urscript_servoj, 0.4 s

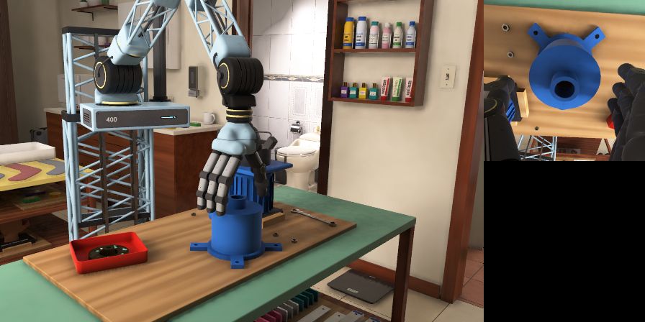R joints -11 48 -9 85 10 47 71, 821 66 946, 0 1 -100, 29 -96 -1, 151, tips 0 -88 176, 30 85 178, 0 86 178, -30 85 178. Torso joints 565. Base. Camera 1687 -441 1240, -84 50 -21, 51 86 2
servoj([-0.1906, 0.8419, -0.1628, 1.4902, 0.1732, 0.8252, 1.2369])
rq_move(3)
set_thumb([0.000, -0.088, 0.176])
set_index([0.030, 0.085, 0.178])
set_middle([0.000, 0.086, 0.178])
set_ring([-0.030, 0.085, 0.178])
set_torso([0.565])
set_base([0.000, 0.000, 0.0000])

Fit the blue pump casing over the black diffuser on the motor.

servoj([-0.1915, 0.8517, -0.1625, 1.4929, 0.1744, 0.8097, 1.2370])
rq_move(13)
set_thumb([0.000, -0.083, 0.176])
set_index([0.030, 0.080, 0.178])
set_middle([0.000, 0.082, 0.178])
set_ring([-0.030, 0.081, 0.178])
set_base([0.000, 0.000, 0.0002])
